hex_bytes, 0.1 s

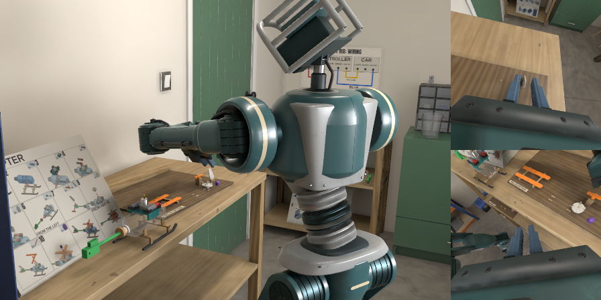R 76 440 1547, -66 71 -25, -36 -1 93, 12. L -55 481 1753, 36 70 62, 87 -1 -49, 22. Base. Camera 1423, 0 24 97, 100 -2 0

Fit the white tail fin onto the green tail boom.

800800800800800800E307E380186B800800800CBD800800800
